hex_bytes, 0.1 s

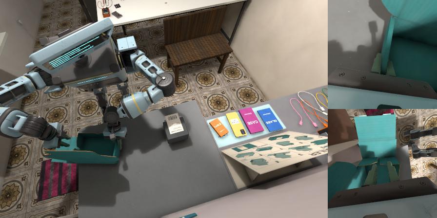R -530 749 238, 3 100 3, -15 -2 99, 28. L -288 837 229, -1 83 -56, -100 0 2, 9. Base. Camera 862, -4 87 49, 100 4 0

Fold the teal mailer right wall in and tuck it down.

8DB84C7E18487AF5EDFFF800800800800800800F0C800800800
